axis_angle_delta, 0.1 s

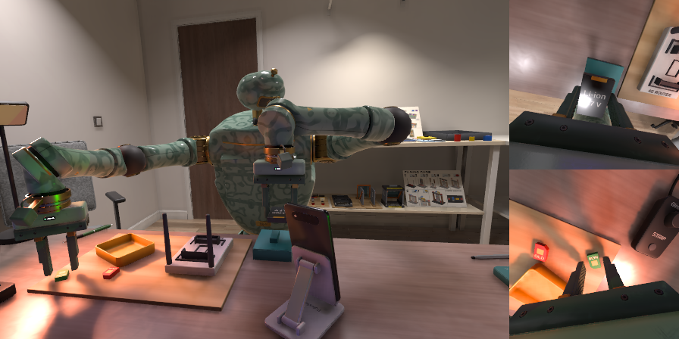R 752 -309 33, -1 -1 -100, 58 -81 1, 33. L 574 111 92, 0 -1 -100, 0 -100 1, 49. Base. Camera 1174 176 301, -97 -19 -17, -19 98 -4

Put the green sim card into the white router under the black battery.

right position: 0.1 0.0 -0.7; rotation: 0.14 -0.24 0.96 0.2
left position: 0.0 0.0 0.0; rotation: 0.13 0.86 0.49 0.1; gripper: 3.5
base: 0.0 0.0 0.0
